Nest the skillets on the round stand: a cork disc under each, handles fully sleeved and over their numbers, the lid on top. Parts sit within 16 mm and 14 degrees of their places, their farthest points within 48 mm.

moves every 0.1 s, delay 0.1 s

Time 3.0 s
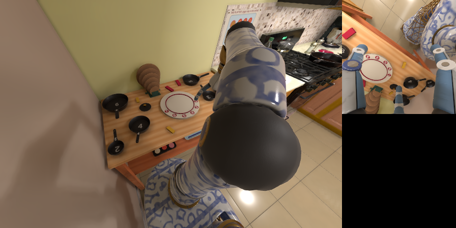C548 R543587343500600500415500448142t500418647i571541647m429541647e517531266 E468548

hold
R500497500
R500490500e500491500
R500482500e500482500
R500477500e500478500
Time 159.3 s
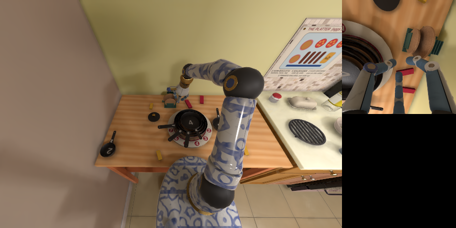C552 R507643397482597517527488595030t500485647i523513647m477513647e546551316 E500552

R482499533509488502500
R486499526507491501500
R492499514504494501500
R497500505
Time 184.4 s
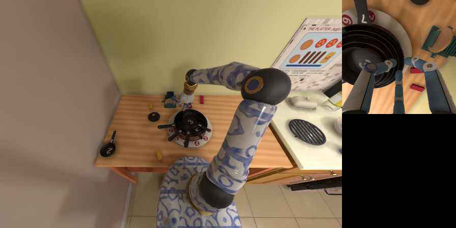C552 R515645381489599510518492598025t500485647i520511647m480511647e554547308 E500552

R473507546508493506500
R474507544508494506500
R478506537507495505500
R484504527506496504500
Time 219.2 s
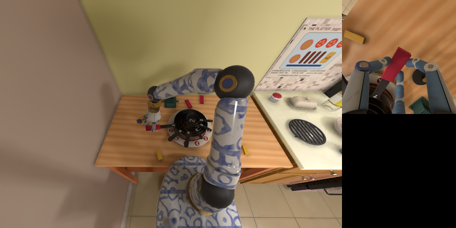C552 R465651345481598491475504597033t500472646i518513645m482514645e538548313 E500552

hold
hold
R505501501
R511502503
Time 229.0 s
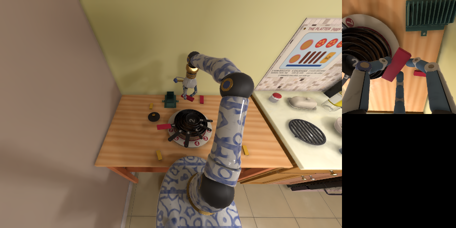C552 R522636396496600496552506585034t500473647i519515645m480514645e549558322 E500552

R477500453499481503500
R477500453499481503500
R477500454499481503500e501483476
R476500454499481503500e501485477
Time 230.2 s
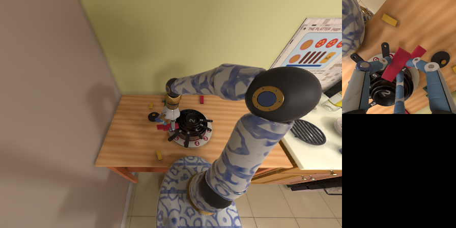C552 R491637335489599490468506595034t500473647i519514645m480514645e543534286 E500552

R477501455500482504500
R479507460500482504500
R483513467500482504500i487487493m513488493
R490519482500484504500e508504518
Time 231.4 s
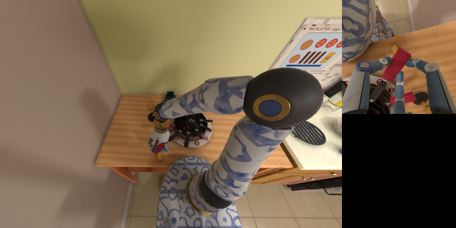C552 R479647311485598485429500570034t500473647i518515645m480514645e539533284 E500552

R504501505499500498500
R506501508498500497500i488488493
R508502509498499497500
R508502508498499498500
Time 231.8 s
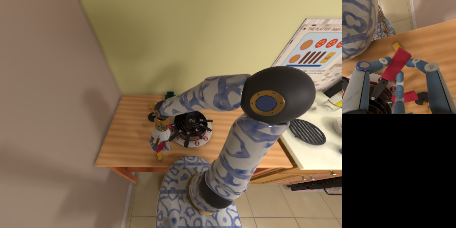C552 R481647313489598483428504570034t500473647i518515645m480514645e539534286 E500552

R508502508
R506501506
R505501505
hold
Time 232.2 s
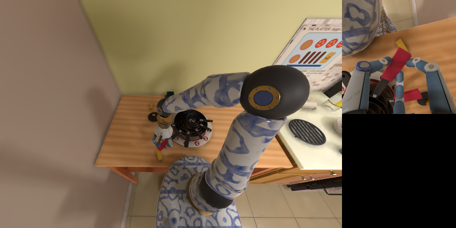C552 R484648316490598481428506569033t500473647i518514645m481514645e541535290 E500552

hold
hold
R504501504
R508502508
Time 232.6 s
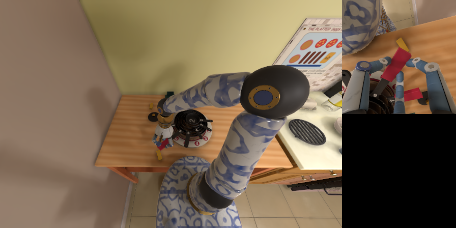C552 R485648316490598482428506569033t500473647i518514645m481514645e541535290 E500552

R513503513
R517504516
R518505518
R518505518
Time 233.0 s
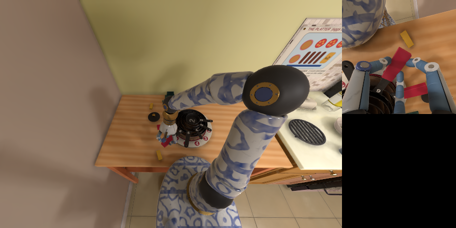C552 R490650322490598481428506569033t500473647i519514645m481514645e544536292 E500552

R517504516
R514503514
R510502509
R506501506
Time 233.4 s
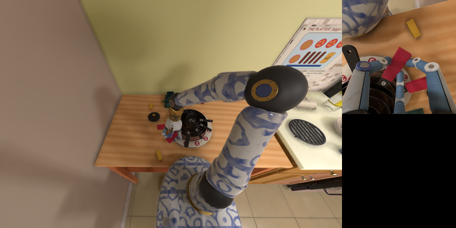C552 R497652329490598481428506569033t500473647i518514645m481514645e548538296 E500552

R503500503
R503499503i485488492
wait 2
R502500502t500513495i489491495m507492496
Rt500504499i496497499m502497499
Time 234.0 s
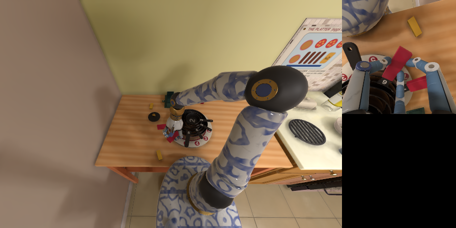C551 R498652329490598481428506569033t500473647i519515645m483514644e549539296 E500552

Rt500499500i501500500m499500500
Rt500499500i501500500m499500500
Rt500499500i501501500m498501500
Rt500498500i501501500m497501500
Rt500495500i505502500m492502501
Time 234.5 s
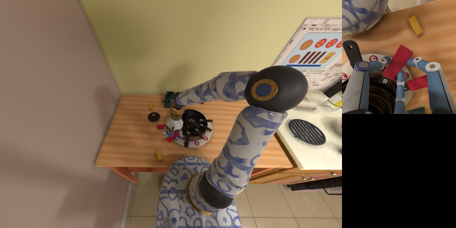C552 R498652330490598481428506569037t500471647i521516646m483516645e549539296 E500552

Rt500495499i507501500m490502501
Rm492501501
Rt500499500i504500501m495500501
R500498500m497500501
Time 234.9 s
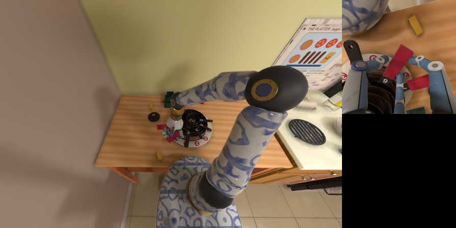C552 R498652330490598482428506569049t500466646i527517646m474517645e549539296 E500552

R500492500
R500485500i501500500
R500481499
R500481499
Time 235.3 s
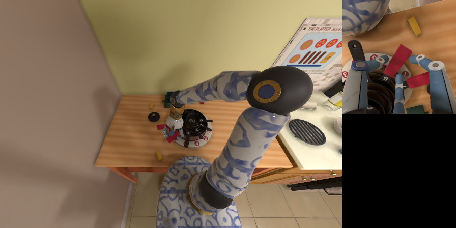C552 R498649330490598482428506569052t500466647i529517647m471517646e548537293 E500552

R500487500
hold
R500500500
hold
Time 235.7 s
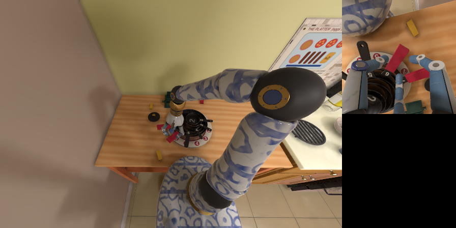C552 R498643330490598482428505569052t500466647i530517646m471517646e547535289 E500552

R500498500
R500490500
R500482500e497496487
R500478499e495495484
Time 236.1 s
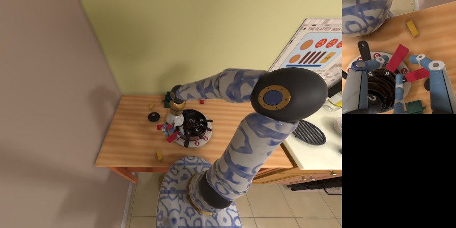C552 R498641329490598482428505569052t500466647i530517646m471517646e546535287 E500552

R500479499e493495485
R500487500
hold
hold
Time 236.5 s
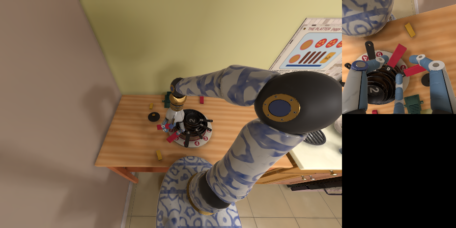C552 R498633330490598482428505569052t500466647i530517646m471517646e544533281 E500552

hold
B500499500
B500494500
B500484500
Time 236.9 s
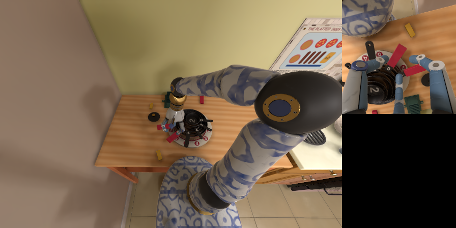C552 R498633329490598482428505569052t500466647i530517646m471517646e544533281 E500552

B500472500
B500463500
B500455500
B500451500
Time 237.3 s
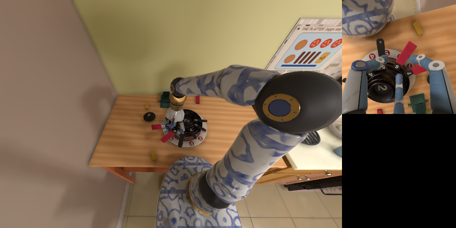C552 R498633329490598482428506569052t500466647i530517646m471517646e544533281 E500552

B500449500
B499449500
B499453501
B500459501
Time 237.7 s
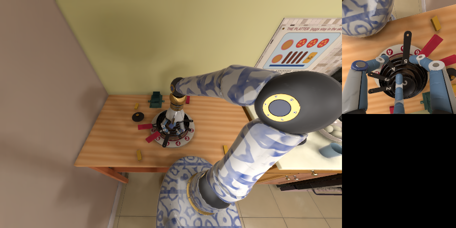C552 R498633329490598482428505569052t500466647i530517646m471517646e544533281 E500552

B500467500
B500477500
B500489500
hold
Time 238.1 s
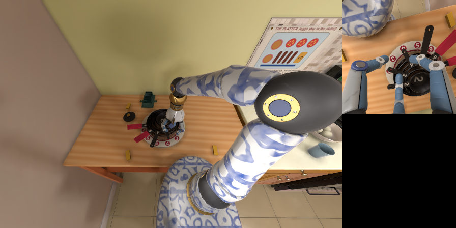C552 R498633329490598482428505569052t500466647i530517646m471517646e544533281 E500552

hold
hold
hold
R502500510501499500500t500496500i503502500m496502500
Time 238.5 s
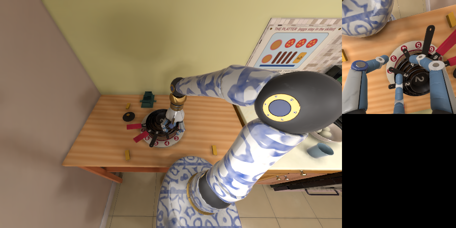C552 R498633329490598482428505569052t500466647i530517646m471517646e544533281 E500552

R503500522502497500500t500491500i508504500m491504500
R505499536503495500500t500490500i509505500m490505500
R507499546505493500500
R507500551506492500500
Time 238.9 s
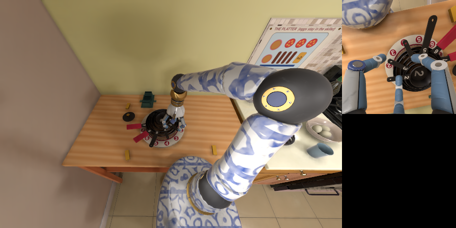C552 R499633338490598484425504566067t500458647i535521647m464521646e548536289 E500552

R507499552506493500500m499501500
R508499552506493499500
R508499552506492499500e505521532
R508499552506492499500e503523531
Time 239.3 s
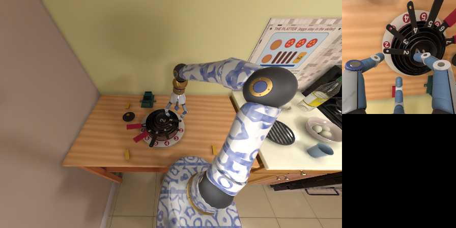C552 R503633361492599490418500557074t500455647i539523646m461523646e552544304 E500552

R508500552506493499500e499523529
R507500552506493499500e496523528
R508501551506493499500e494524527
R508506549506492499500e492526526
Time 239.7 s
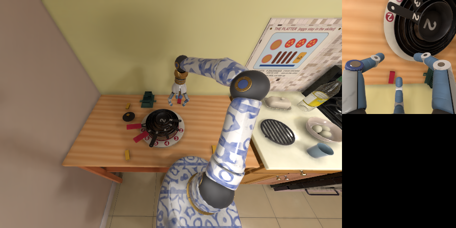C552 R506633383494600496412497548074t500455647i539523646m461523646e552555318 E500552

R507511546506492498500e491527524
R506518543506493498500
R506524539506493499500
R506531536506492498500
